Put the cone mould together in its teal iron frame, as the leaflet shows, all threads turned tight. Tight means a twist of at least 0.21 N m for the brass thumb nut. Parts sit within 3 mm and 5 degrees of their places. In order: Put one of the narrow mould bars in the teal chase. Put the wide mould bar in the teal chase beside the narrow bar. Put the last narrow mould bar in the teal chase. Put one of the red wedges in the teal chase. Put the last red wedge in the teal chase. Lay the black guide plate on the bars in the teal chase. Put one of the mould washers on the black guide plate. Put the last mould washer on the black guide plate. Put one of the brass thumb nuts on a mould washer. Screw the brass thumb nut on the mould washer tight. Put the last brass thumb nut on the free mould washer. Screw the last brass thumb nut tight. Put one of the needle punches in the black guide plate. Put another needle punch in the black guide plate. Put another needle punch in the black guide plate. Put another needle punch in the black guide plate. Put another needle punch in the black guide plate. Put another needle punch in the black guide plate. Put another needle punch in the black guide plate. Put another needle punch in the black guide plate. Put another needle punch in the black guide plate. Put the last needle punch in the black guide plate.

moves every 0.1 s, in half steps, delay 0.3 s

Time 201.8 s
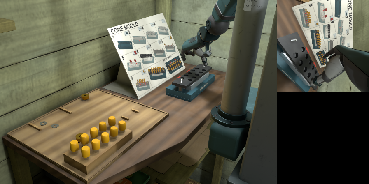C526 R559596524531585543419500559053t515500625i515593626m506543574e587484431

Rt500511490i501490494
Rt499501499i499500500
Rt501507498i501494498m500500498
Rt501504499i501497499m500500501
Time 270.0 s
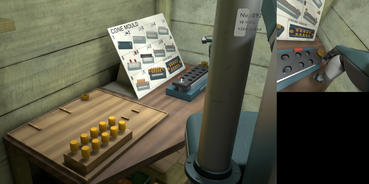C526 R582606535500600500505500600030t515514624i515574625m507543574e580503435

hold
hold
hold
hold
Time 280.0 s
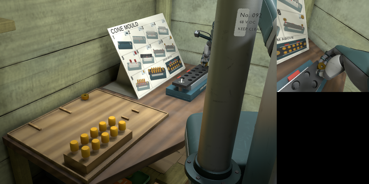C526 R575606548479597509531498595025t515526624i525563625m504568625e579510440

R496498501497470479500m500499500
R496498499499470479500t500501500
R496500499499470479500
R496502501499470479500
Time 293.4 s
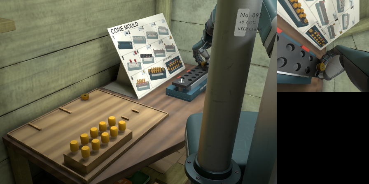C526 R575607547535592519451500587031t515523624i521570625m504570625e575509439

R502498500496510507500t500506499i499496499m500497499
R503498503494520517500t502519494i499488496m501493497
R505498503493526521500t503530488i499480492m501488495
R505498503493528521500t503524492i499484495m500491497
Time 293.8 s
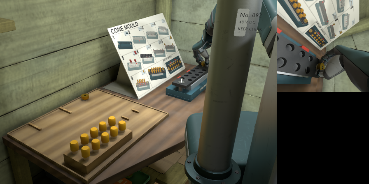C526 R575606547535592519451500587025t515526625i522566626m504567626e575509439

R505498503493528521500t503524492i499484495m500490497
R505496503495528521500
R507498504495528521500t503527490i499482494m501489497
R510498502497528522500t503529488i498481493m501488496
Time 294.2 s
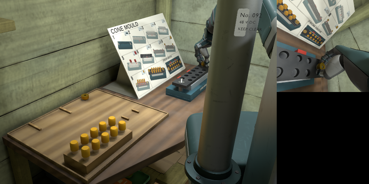C526 R575607547524597510467499594021t514529624i522564625m504566625e576511440

R510498500499530520500t504532486i498480491m501487495
R510498500499530520500
R510498500501530521500
R513498499501530521500i498482492
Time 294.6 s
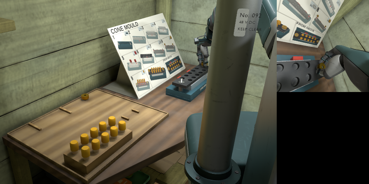C526 R574606548510599502487499599019t515530624i522562625m504565625e577512441

R513498499503530521500
R513498499503530521500
R515498499503528521500
R515498497504526519500t509532486m499484494
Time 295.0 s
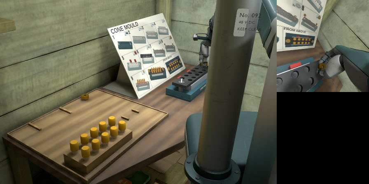C526 R574606548495600502507499600018t513530624i522561624m505566625e578512441

R515498497503518513500
Rt512532486i498483493
hold
hold
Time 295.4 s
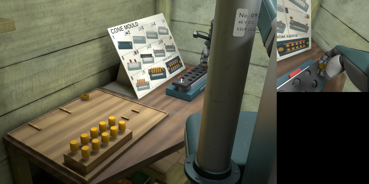C526 R574606548482598506527499596018t510531623i522560624m505567626e578511440

R502500499500500500500
hold
Rt512532486m501483493
hold
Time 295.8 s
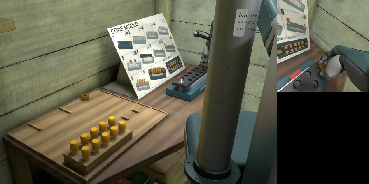C526 R574606548480598507529499596018t511530623i523560624m504567626e579510440

R500500500500500500500
Rt513532485
hold
hold
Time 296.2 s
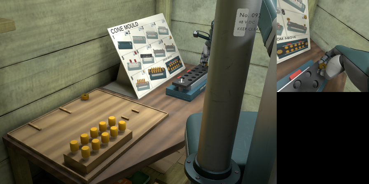C526 R574606548480598507529499596018t512531623i522559624m504567626e578510440

R506498499499494496500t510523491i498488495m500488495
R514498495497486487500t493498501i500499500m500497499
R513498491495480485500t490478507i501507502m500504501
R510498492494478482500t490476506i501509502m500507501
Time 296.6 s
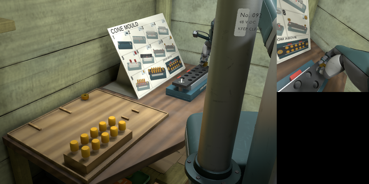C526 R573606549480598508528498596006t523540621i522556623m504566625e578511440

R510502492496478483500t489474506i501510502m500508501
R508508494496476483500t487463505i500518501m500514500
R506512493496476481500t485461504m500509500
R500502498498476483500t489475500i499511500
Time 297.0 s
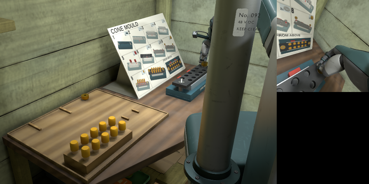C526 R574605549490599504515498599006t526544619i522561625m504568625e578511440

R494484499499482487500t499498500
R494468501499490494500t503508501i499501500
R498464501500496498500t504510501
R498468500
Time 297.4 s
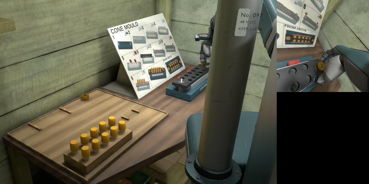C526 R576606548502600501499499600059t512505623i522578626m504580626e578512441

R498482500
R500492500
hold
hold
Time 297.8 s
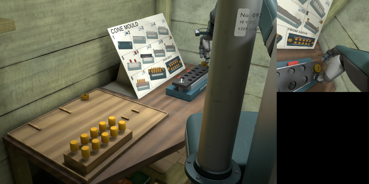C526 R575600548505600501494499600051t515513624i521579626m504580626e577509439

hold
R502488500
R502478500
R500482500
R500494498
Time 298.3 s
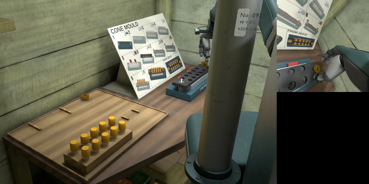C526 R575598548505600501494499600050t515514624i521579626m504580626e577508439

hold
hold
hold
hold
Rt500497501i499504501m500495498
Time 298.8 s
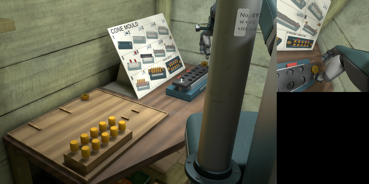C526 R575596548505600501494499600050t515514624i521579626m504580626e577507438

Rt500489501i498513501m500479487
Rt500481500i496520499m501467468
Rt500478498i495519498m502472459
Ri496514497m502486468
Rm501496484
Rm500498493
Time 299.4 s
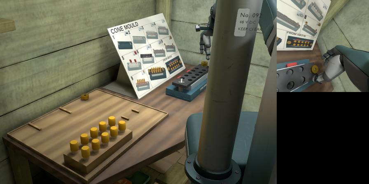C526 R575596548505600501494499600056t515504626i519592627m504557611e577507438

Rm500500495
R496500499t500509501i500494502m500501496
R481502485500496500500t500515501i500488502
R462504468500494500500t500514501i500488502m500500499
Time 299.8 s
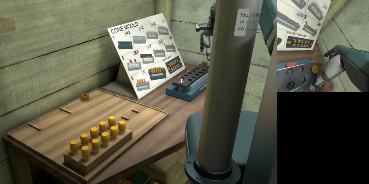C526 R575596548505600501494499600071t515489623i515606624m506543579e577507438

R440506449500492500500t500511500i500488500
R425508435500488502500t500511500i500490500
R414510428498486501500t500512500i500491500
R412510428498486501500t500512500i500490500
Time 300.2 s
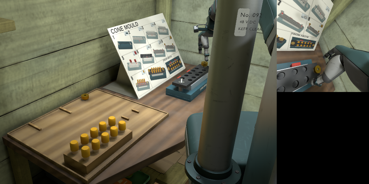C526 R571596545505600502492499600052t515502625i515595626m506544575e576504436

R412512428500486502500i500490500
R411510425500484502500t500502500i500495500
R411510425498484501500t500502500i500495500
R410510427498484501500i500495499
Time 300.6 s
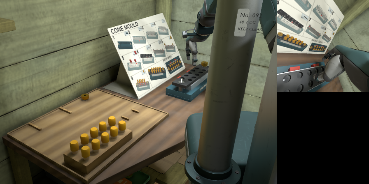C526 R555598530504600502483499599033t515515625i515583626m506544574e570496429

R410512427498482501500t501510498i501487498m500500498
R409510425498482501500t501501500i500499500m501500500
R409510425498482501500t500499500m500500501
R409510427500480502500m500500501
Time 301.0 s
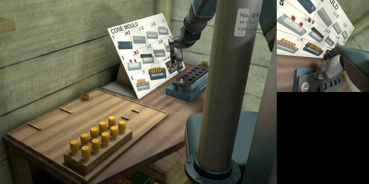C526 R537600515503600502472499596025t515519625i515575626m506544574e563490423

R409512427500480502500
R409510425498480501500
R409510425498480501500
R408510431498480501500
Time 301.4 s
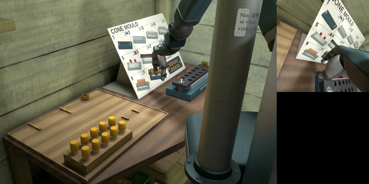C526 R519602499503600502459499591023t515521624i515573626m506543574e556486417

R399512449500480502500
R390512470500480502500
R387510498498484501500
R387510518498488501500
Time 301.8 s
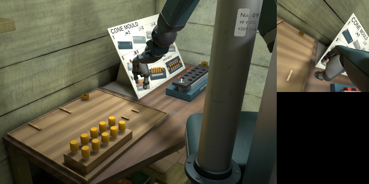C526 R501605484502600501446500584023t515520624i515573626m506543574e549486412

R388510529500490502500
R390510531500490502500
R394510532500492502500
R402510530500492502500
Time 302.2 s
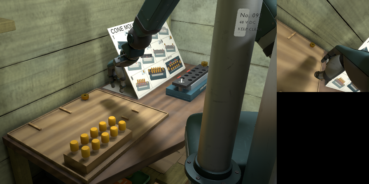C526 R478607483501600500436500577023t515520624i515573626m506543574e538492413

R423508523501494502500
R447504516501496502500
R473500508
R491500504
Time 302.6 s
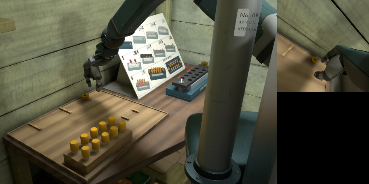C526 R456609489501600500431501573023t515520624i515573626m506543574e528506418

hold
hold
hold
hold
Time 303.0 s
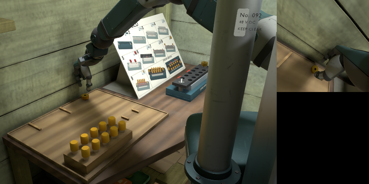C526 R449610491500600500430500571023t515520624i515573626m506543574e524511419

R501514502
R501528502
R501538502
R500536502
R500530500
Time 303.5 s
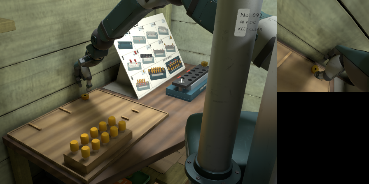C526 R449612491500600500430500572023t515520624i515573626m506543574e524512419

R500522500
R502512500
hold
hold
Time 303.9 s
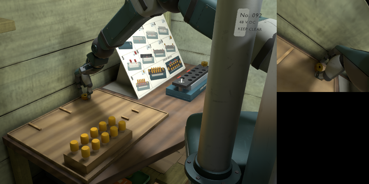C526 R449619492500600500430500572023t515520624i515573626m506543574e523516421

R500500498
Rt500506500i500494500
hold
Rt500506500i500494500
Rt500505500i500494500
Rt500504500i500494500
